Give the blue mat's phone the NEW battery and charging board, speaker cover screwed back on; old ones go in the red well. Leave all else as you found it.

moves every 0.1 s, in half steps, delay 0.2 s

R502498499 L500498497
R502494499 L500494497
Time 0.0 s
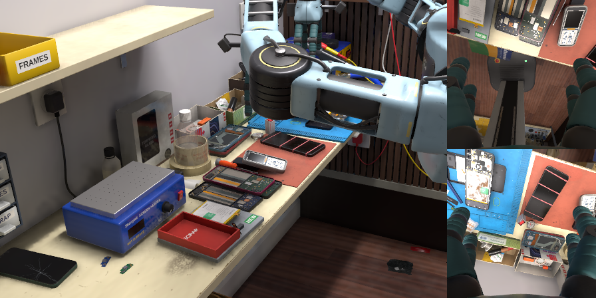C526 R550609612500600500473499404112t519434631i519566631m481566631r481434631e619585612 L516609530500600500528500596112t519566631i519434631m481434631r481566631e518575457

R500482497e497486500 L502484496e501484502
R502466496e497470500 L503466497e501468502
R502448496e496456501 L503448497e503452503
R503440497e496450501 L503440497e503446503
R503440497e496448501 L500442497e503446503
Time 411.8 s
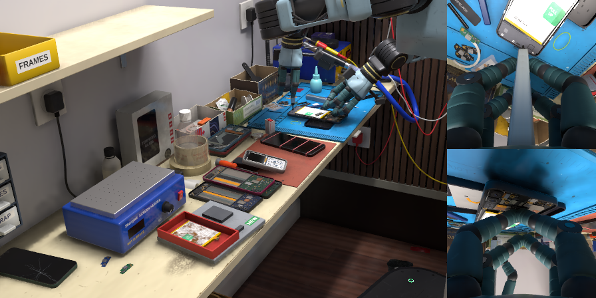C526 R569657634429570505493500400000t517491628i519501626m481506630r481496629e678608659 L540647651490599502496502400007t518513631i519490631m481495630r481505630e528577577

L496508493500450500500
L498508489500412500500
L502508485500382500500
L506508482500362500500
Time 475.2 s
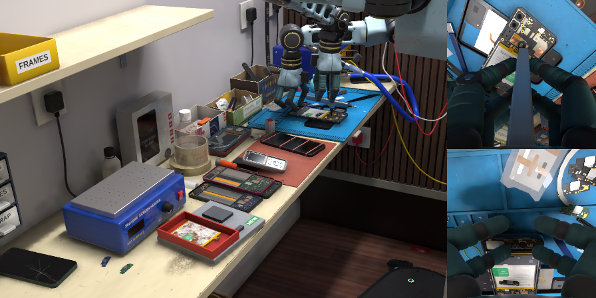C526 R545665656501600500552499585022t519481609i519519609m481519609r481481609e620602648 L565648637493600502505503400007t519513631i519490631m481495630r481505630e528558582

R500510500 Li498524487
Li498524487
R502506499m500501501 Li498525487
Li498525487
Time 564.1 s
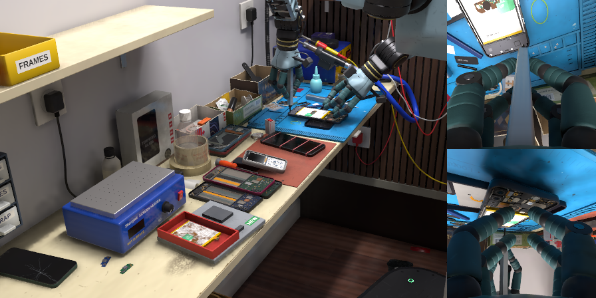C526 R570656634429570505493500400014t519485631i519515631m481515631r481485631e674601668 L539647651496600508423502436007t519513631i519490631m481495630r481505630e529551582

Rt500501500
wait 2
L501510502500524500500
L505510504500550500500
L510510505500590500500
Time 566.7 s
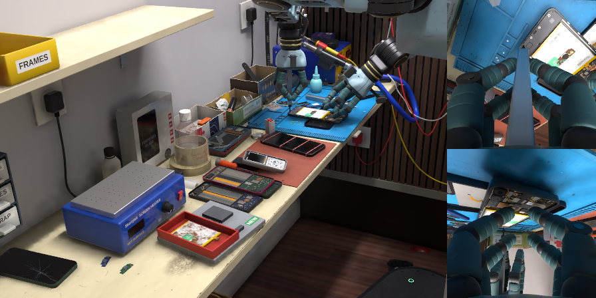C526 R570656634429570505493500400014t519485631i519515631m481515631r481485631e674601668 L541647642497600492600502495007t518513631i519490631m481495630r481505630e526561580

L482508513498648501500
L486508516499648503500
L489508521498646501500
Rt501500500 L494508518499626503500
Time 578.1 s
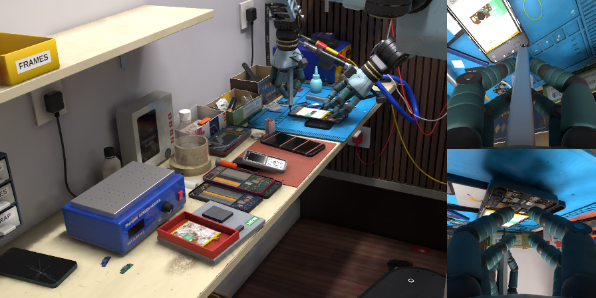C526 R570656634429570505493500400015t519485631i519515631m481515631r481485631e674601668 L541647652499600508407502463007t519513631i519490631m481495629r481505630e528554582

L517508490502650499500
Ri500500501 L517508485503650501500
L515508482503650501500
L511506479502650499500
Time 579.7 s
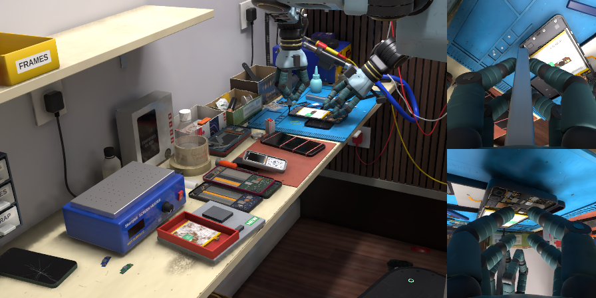C526 R570656634429570505493500400013t519485631i519514631m481515631r481485631e674601668 L542647642499600491599502516007t518513630i519490631m481495629r481505630e526562580

Ri500502501 L479508512499650503500i499525486
L484508517499650503500i499525486
L487508517500650500500i499525485
Rt501499501 L493508519498636501500i499525485
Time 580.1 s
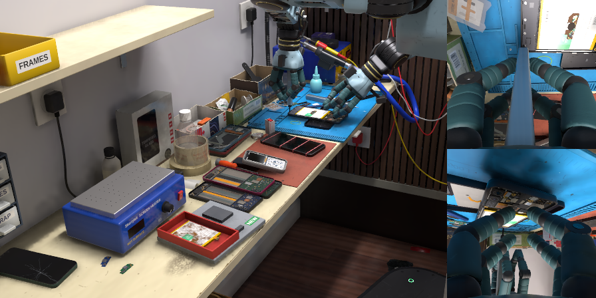C526 R570656634429570505493500400012t519486631i519514631m481515631r481485631e674601668 L538647643493600495577503437007t519513631i519490631m481495630r481505630e526561579

Ri500502501 L496508516498614501500i499525485
L499504510499580503500i499525485
L499498503500546500500
L499492498500508500500
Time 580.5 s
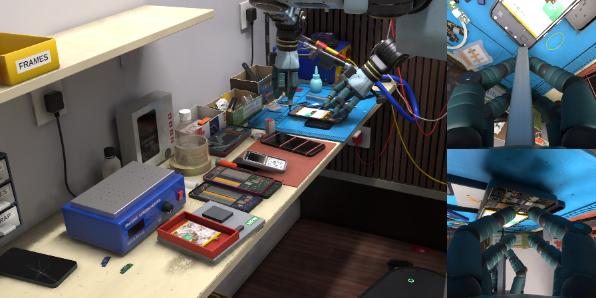C526 R570656634429570505493500400012t519486631i519515631m481515631r481485631e674601668 L536647647491600502511503401007t519513631i519490631m481495630r481505630e525561578

Rt501497501 L499490494500472500500
L500490488500432500500
L504492484500394500500e505490509
Rt500496501 L506496480500366500500
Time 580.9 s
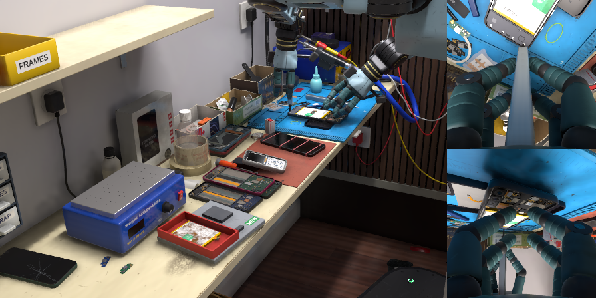C526 R570656634429570505493500400012t519487631i519515631m481515631r481485631e674601668 L536647648492600503497503400007t519513631i519490631m481495630r481505630e524561577

Ri500502501 L512500481498352501500
L515500482500348500500
L519502486500348500500
L522500489500348500500
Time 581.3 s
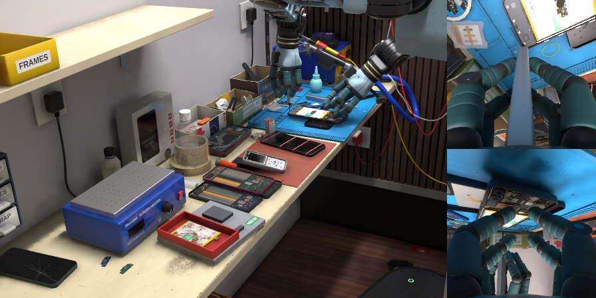C526 R570657634429570505493500400012t518486631i519515631m481515631r481485631e674601668 L537646644492600497560503420007t519513631i519490631m481495630r481505630e525560578

Rt501496502 L525500494500346500500
Ri500503502 L525500499500346500500e505500504
L525500506500346500500e506500506
L522500510500348500500e505496504
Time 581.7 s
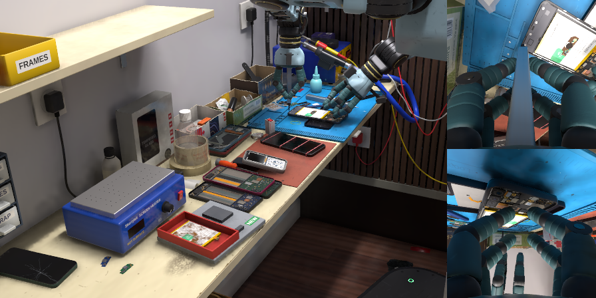C526 R570657634429570505493500400013t518486631i519514631m481515631r481485631e674601668 L540646642497600492600503496007t519513631i519490631m481495630r481505630e526560579

L518500515500348500500
L513498518500348500500
Rt501495501 L507498519502346499500
L504500521502346499500
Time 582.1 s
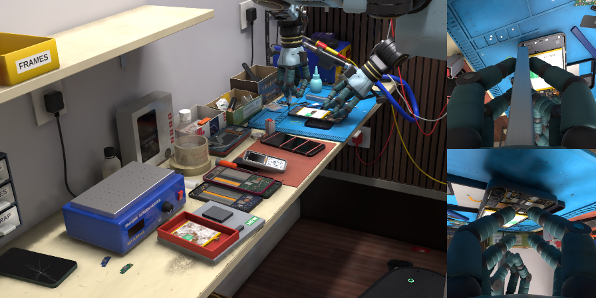C526 R570656634429570505493500400013t518486631i519514631m481515631r481485631e674601668 L545646643504600492567503574007t519513631i519490631m481495630r481505630e527560580

L499500522502346499500
Ri500504502 L496502524500348500500
L492500521500348500500e503482505
L488500519500348500500e506478506
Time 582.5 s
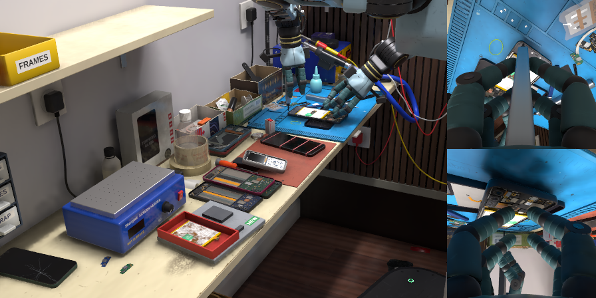C526 R570656634429570505493500400013t518485631i519514631m481515631r481485631e674601668 L546646647509600499486502599007t519513631i519490631m481495630r481505630e526560580

L483498515500346500500e506474506
Ri500505501 L479498508502346499500
L478498502502346499500
L477498500500348500500
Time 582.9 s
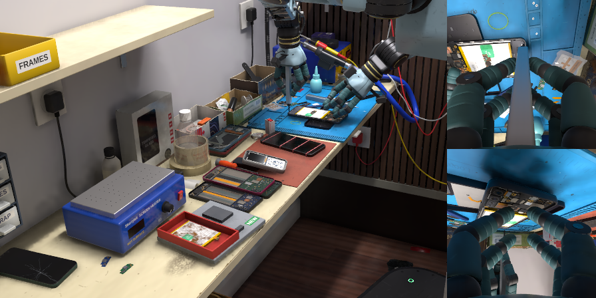C526 R570656634429570505493500400013t518485631i519514631m481515631r481485631e674601668 L545646651506600506415502552007t519513631i519490631m481495630r481505630e527557581

Ri500505502 L476500496499346498500
Rt502496501 L481502495500372500500
L488506496500420500500
R501512502 L493512497500464500500
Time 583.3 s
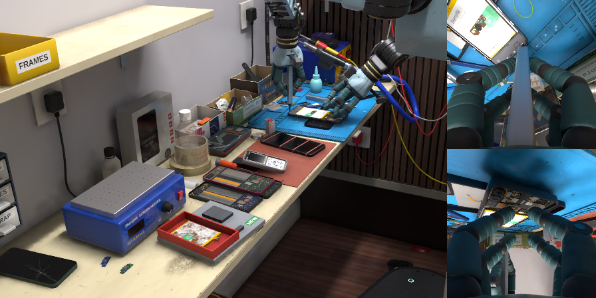C526 R570657634429570505493500400013t518485631i519515631m481515631r481485631e674601668 L541646652499600509405502468007t519513631i519490631m481495630r481505630e528552581

L499518498t499484493i501525485
L499518498i501525485
Rt501496502 Li501525485
Li501525486
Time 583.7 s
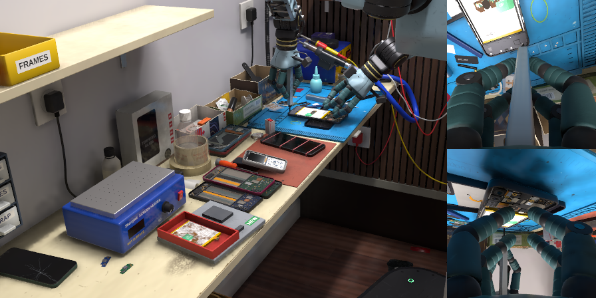C526 R570656634429570505493500400014t519485631i519515631m481515631r481485631e674601668 L539647651497600508423503437007t519513631i519490631m481495630r481505630e529552582

Rt501496502 Li501525486
Li501525486
Li501525486
L500512500500504500500i501525486
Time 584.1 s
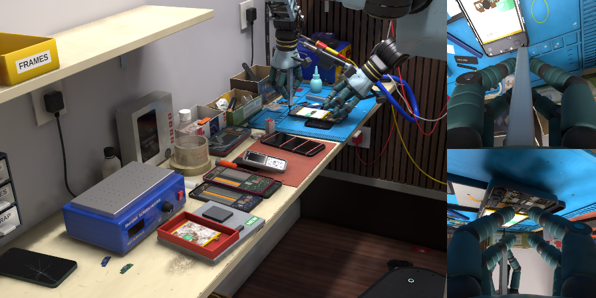C526 R570656634429570506493500400014t519485631i519515631m481515631r481485631e674601668 L539647651497600508423503437007t519513631i519490631m481495630r481505630e529552582

L504512502500524500500i501525486
L508512502501550502500i501525486
L514512503503588501500i501525486
L518512503503618501500i501525486
L520512502500638500500i501525486
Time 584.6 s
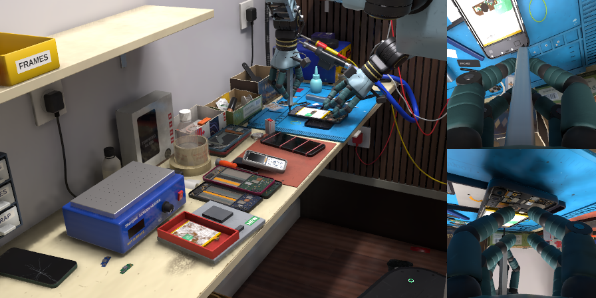C526 R570656634429570506493501400014t519485631i519515631m481515631r481485631e674601668 L539647651498600508416502445007t519513631i519490631m481495630r481505630e529553582

L521510499500646500500i501525486
Rt501495501 L521510492500650500500i501525486
L519510489502650499500i501525485
L516510483502650499500i501525485
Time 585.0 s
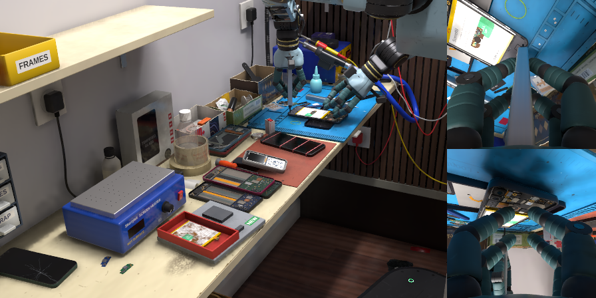C526 R570656634429570506493500400014t519485631i519515631m481515631r481485631e674601668 L543648652504600507401503512007t519513631i519490631m481495630r481505630e528557582

L514510480502650499500i501525485e500514500
L510508478502650499500i501525485
L506508475500650500500i501526485
L502508476500650500500i501526485
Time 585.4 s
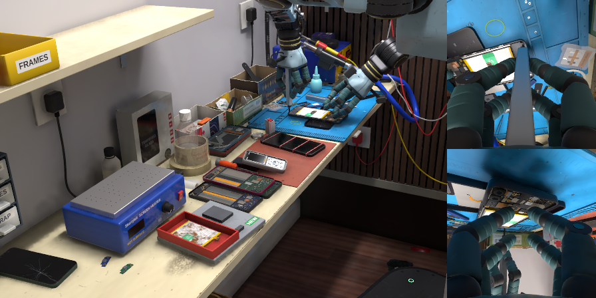C526 R570656634429570505493500400014t519485631i519515631m481515631r481485631e674601668 L546648649508600502444503583007t519513631i519490631m481495630r481505630e527560581

Rt500496502 L495508477499650498500i501526485
L492510479499650498500i501526485
L487510482499650498500i501526485
Ri500506502 L483508484499650498500i501526485
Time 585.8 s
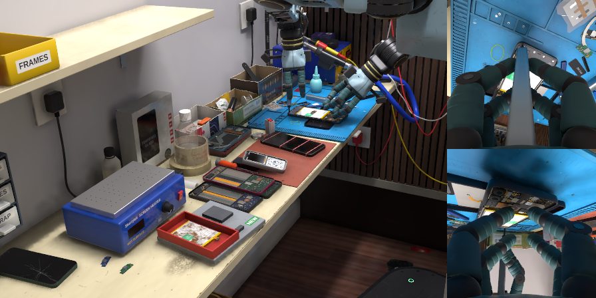C526 R570656634429570505493500400014t519485631i519515631m481515631r481485631e674601668 L546648645506600495525503597007t519513631i519489631m481495630r481505630e527561581

L478508487499650498500i501526485
L476508491499650498500i501526485
L475510497499650498500i501526485e496498493
Rt501497501 L475510501500650500500i501526485e497498499
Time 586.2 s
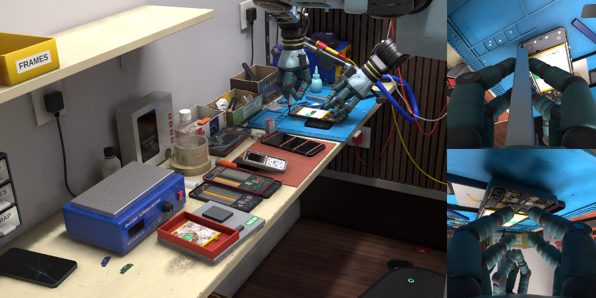C526 R570656634429570506492500400014t518484632i519515631m481515631r481485631e674601668 L544648642500600491589504546007t518513631i519490631m481495630r481505630e527562580

L475510506500650500500i501526485e497498499
L477508512498650501500i501526485
L479510512498648501500i501526485
L484510517498648501500i501526485
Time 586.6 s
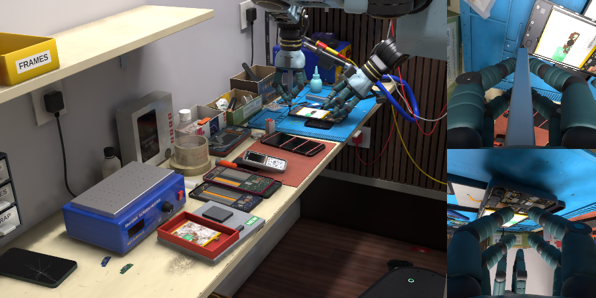C526 R570656634429570506492500400014t518484632i519515631m481515631r481485631e674601668 L540648642494600494593503464007t518513631i519490631m481495630r481505630e526561579

L488510519498646501500i501525485
Rt501497500 L492510517498626501500i501526485
L497508511499600503500i501526485
L499502505499562503500i501526485
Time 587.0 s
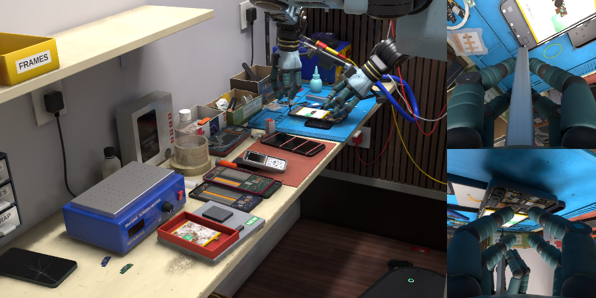C526 R570656634429570505493500400014t518484632i519515631m481515631r481485631e674601668 L537648646492600500535503407007t519513631i519490631m481495630r481505630e525561578

Rt501498501 L500496500499528503500i501526485
Rt501499501 L500492496498488501500i501526485
L501490490500452500500i501526485
L502490485500412500500i501526485e503490505
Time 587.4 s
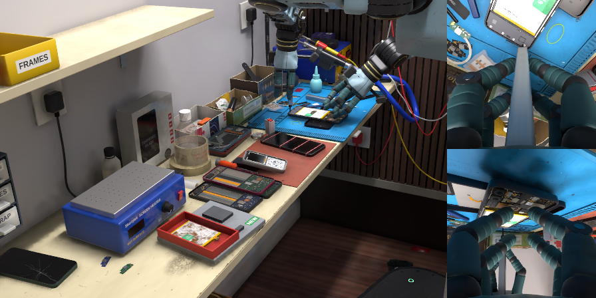C526 R570656634429570505493500400015t518484631i519515631m481515631r481485631e674601668 L537647648492600504493503400007t519513631i519490631m481495630r481505630e525561578

L505494481500380500500i501526485e505492509
L510498478500358500500i501526485e506494506
L514500480500350500500i501526485e506498506
L517500482500348500500i501526485e506500506
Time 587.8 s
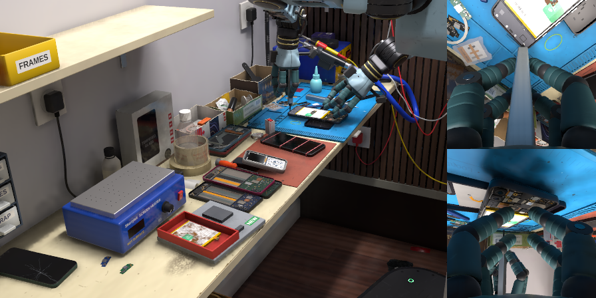C526 R570656634429570505493500400015t519484631i519516631m481515631r481485631e674601668 L537646646491600500533503405007t519513631i519490631m481495630r481505630e525560578

Rt501499501 L521502488500348500500i501526485e508502509
L522500494500346500500i501526485
Ri500504502 L522500498500346500500i501526485
L523500503500346500500i501526485
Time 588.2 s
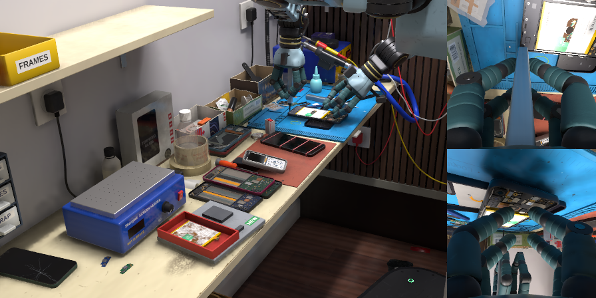C526 R570656634429570505493500400015t519485631i519516631m481515631r481485631e674601668 L539646642494600493593503463007t519513631i519490631m481495630r481505630e526559579

L521500508500348500500i501526485
L519500512502348499500i501526485
L517500516502348499500i501526485
Ri500503502 L511500519502346499500i501526485e502492503
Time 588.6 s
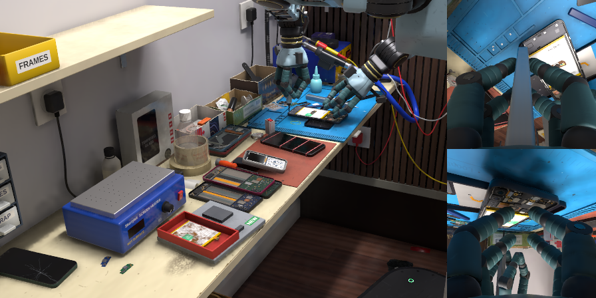C526 R570656634429570506493500400015t519485631i519516631m481515631r481485631e674601668 L543646642501600491587503549007t519513631i519490631m481495630r481505630e527560580

Rt501499500 L509500523500346500500i501526485e505490504
L503500524500346500500i501526485
L497500523500346500500i501526485
L492498521500348500500i501526485
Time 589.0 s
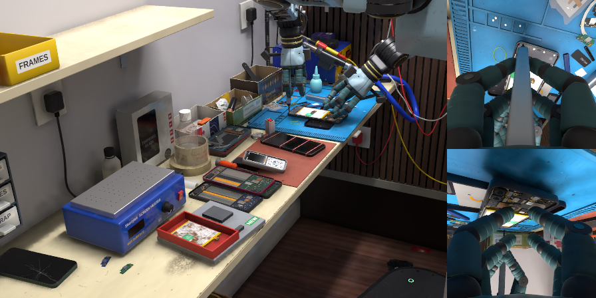C526 R570656634429570505493500400015t519484631i519515631m481515631r481485631e674601668 L546646645507600496518503598007t519513631i519490631m481495630r481505630e527560580

L485498518502348499500i501526485
Rt501500500 L481500514502348499500i501526485
L477500512502346499500i501526485
L476500507500346500500i501526485e508476509
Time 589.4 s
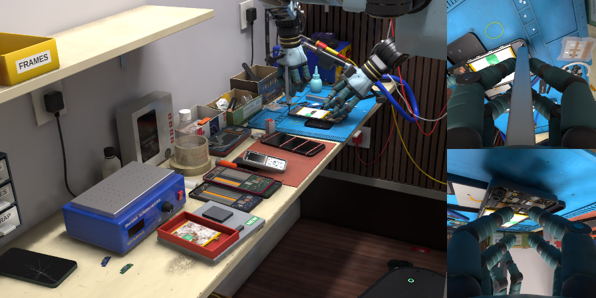C526 R570656634429570505493500400015t519484631i519515631m481515631r481485631e674601668 L546646650508600503436503577007t519513631i519490631m481495630r481505630e527558581

Rt501501500i500504501 L476498503500346500500i501526485e510472508
L477498497500348500500i501526485e512468509
L479500492500356500500i501525485e513472511
L484502493500396500500
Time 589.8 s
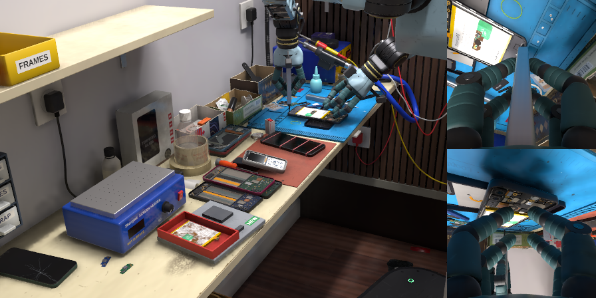C526 R570656634429570505493500400015t519484631i519515631m481515631r481485631e674600668 L542646652502600508400502500007t519513631i519490631m481495630r481505630e528554581

L492506495500442500500
Ri500502502 L498514497
L499516498
L499514498
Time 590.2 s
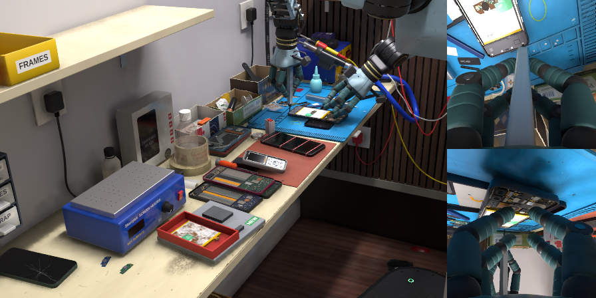C526 R570656634429570505493500400015t519485631i519516631m481515631r481485631e674601668 L539646651497600508421502439007t519513631i519490631m481495630r481505630e530551583

Rt501501500i500502501
hold
hold
L503510501500524500500
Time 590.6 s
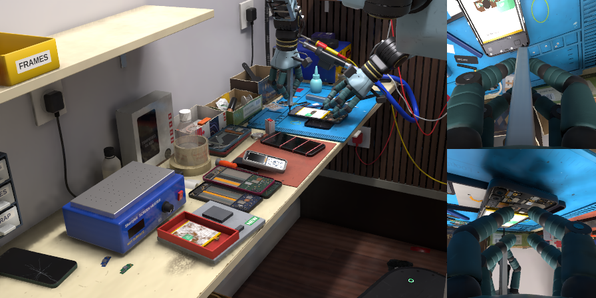C526 R570656634429570505493500400015t519484631i519515631m481515631r481485631e674601668 L539647651497600508423502436007t518513631i519490631m481495630r481505630e530551583

L507510500500552500500
L513510502500590500500
L517510501500618500500
L519510500500638500500
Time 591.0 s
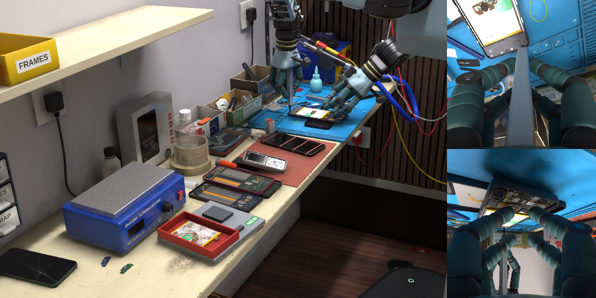C526 R570656634429570505493500400015t519485631i519516631m481515631r481485631e674601668 L539647652498600508417502445007t518513631i519490631m481495630r481505630e530552583

L520510497502646499500
Ri500501501 L521510492502650499500
L519510489502650499500
L518510484503650501500
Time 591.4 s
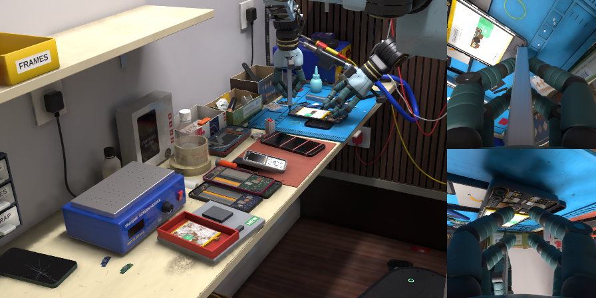C526 R570656634429570505493500400015t519485631i519516631m481515631r481485631e674601668 L543648652504600507401503512007t519513631i519490631m481495630r481505630e528556582

L515510482502650499500
L511510479502650499500
L507510477502650499500
L503510477500650500500e501508497
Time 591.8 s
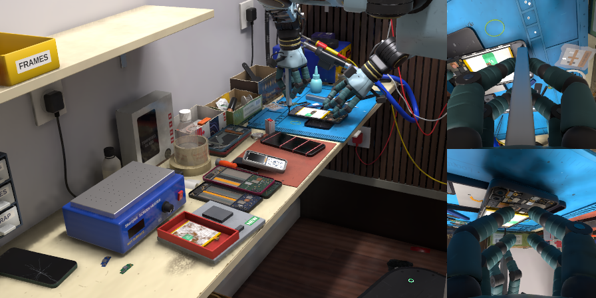C526 R570656634429570505493500400015t519485631i519516631m481515631r481485631e674601668 L546648649507600502444503583007t519513631i519490631m481495630r481505630e528560581

L497510476499650498500e501506497
L491510477499650498500e501504502
Rt501501499 L488508479499650498500
Ri500500501 L484508482499650498500
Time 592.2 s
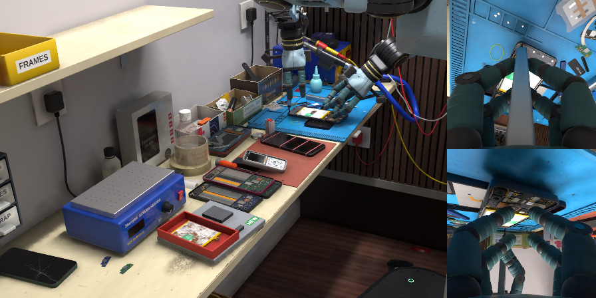C526 R570656634429570506493500400015t519485631i519515631m481515631r481485631e674600668 L547648645506600495524503597007t519512630i519489631m481495630r481505630e528561581

L480508486499650498500
L478510490499650498500
Rt500501500 L475510494499650498500
L476510498500650500500
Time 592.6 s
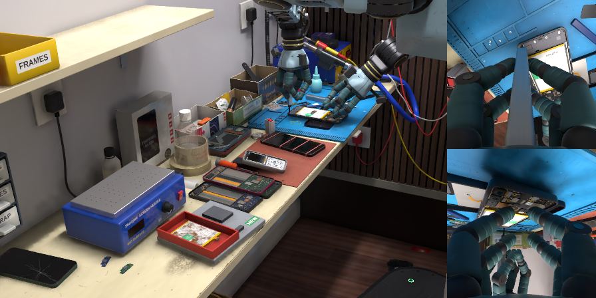C526 R570656634429570505493500400013t519485630i519515631m481515631r481485631e674601668 L544648642501600492589503546007t518512631i519489631m481495630r481505630e527561580

L475510506498650501500
Rt500501501i500502501 L478510511498650501500
L481508514498650501500e498498497
L484508517498650501500
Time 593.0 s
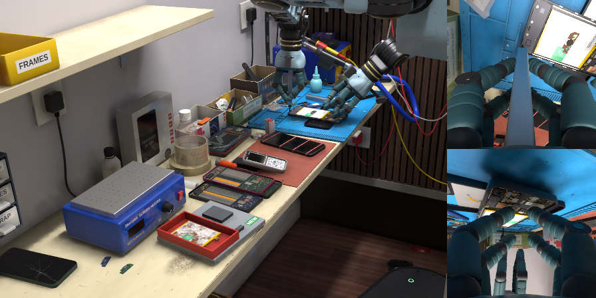C526 R570656634429570505493500400013t519485630i519514631m481515631r481485631e674601668 L540648642494600495593503464007t518512631i519489631m481495630r481505630e526561579

L488510519498646501500
Rt500499500 L493510516498626501500
Ri500501500 L497508511498600501500
Rt500498500 L499502505498562501500
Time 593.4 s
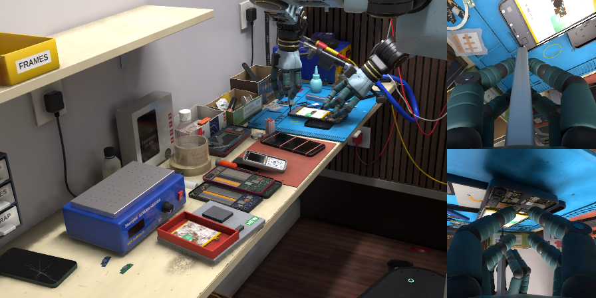C526 R570656634429570505492500400012t519487631i519515631m481515631r481485631e674600668 L537648646492600501535504406007t519512631i519489631m481495630r481505630e525560578

L500496500498528501500
Rt500498501 L500492496498488501500
L501490490498454501500
Ri500501502 L504490484500412500500
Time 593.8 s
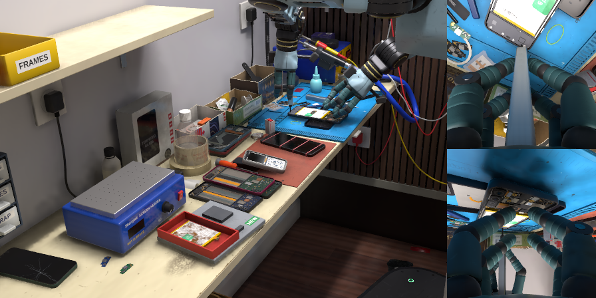C526 R570657634429570505492500400013t518486630i519515630m481515631r481485631e674601668 L537647648493600504493503400007t519512630i519489631m481495630r481505630e525561578

Rt501497501 L507494481500380500500
L512498481500358500500e507492508
L517500485500350500500
Ri500503502 L522500489500346500500
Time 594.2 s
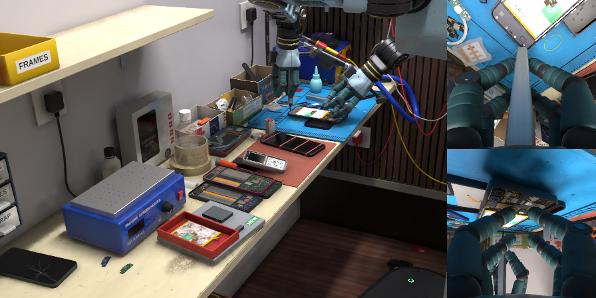C526 R570657634429570505492500400013t518486631i519514631m481515631r481485631e674601668 L537646645492600500532503405007t519512631i519489631m481495630r481505630e525560578

L525500494500346500500
L525498499500346500500
Rt501497501 L528498504500348500500
L527498509500348500500
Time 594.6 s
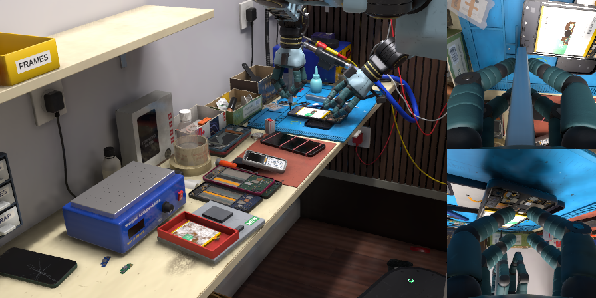C526 R570656634429570505493500400013t518485631i519514631m481515631r481485631e674601668 L540646643494600494593503464007t519512631i519489631m481495630r481505630e526559580

L525500515500348500500
Ri500504502 L522502521500346500500e513502513
L518502526500346500500e513496511
L514500527502346499500
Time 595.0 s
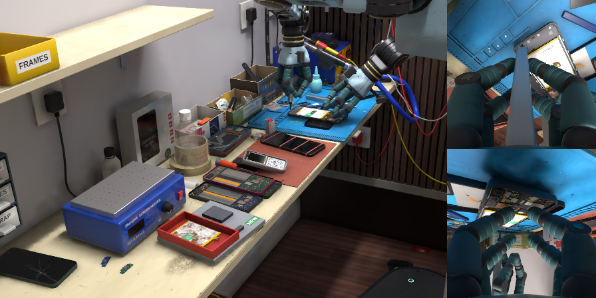C526 R570656634429570505493500400013t518485631i519514631m481515631r481485631e674601668 L545646644501600492587503548007t519512631i519489631m481495630r481505630e528561581

L511498526502348499500
Ri500504501 L504500526502348499500
L498500527500348500500
L493500527500346500500
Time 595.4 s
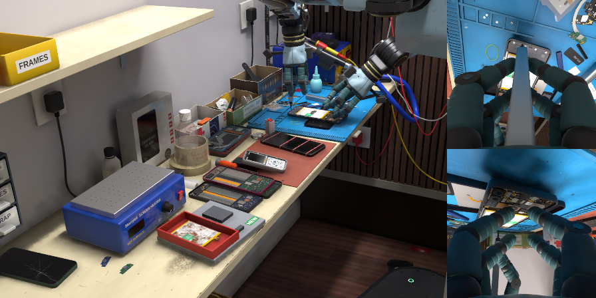C526 R570656634429570505493500400013t519485631i519514631m481515631r481485631e674600668 L548646648507600496518503598007t519512631i519489631m481495630r481505630e529560583

L490498525500346500500
Ri500504502 L484498519502346499500
Re499506498 L479498512502348499500e506476506
L478500506500348500500
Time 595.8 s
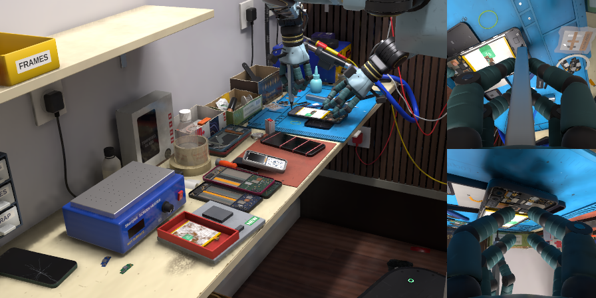C526 R570656634429570505493500400013t519485631i519515631m481515631r481485631e674600668 L548646653508600503436503577007t518512631i519489631m481495630r481505630e530559584

L478500502500348500500
L477500497500346500500e506484506
Rt501496502 L477500493500354500500e503488501
L486504492500394500500
